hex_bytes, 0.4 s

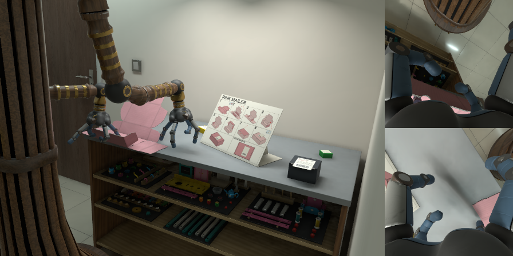R -21 578 1662, 18 98 -10, -88 20 43, 180, tips 0 -59 179, 109 0 169, 0 141 160, -34 0 132. L -480 609 1654, -10 99 -10, -69 -14 -71, 195, tips 0 150 153, 34 0 132, 0 -140 160, -34 0 132. Base. Camera 1447, 1 29 96, 100 -4 0

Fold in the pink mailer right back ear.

6AA9EB7ED8017D576414280080080084D8007FF8008008008008008008007FB8008008008000008007F480A8008008007F47F27FA800800800800800800
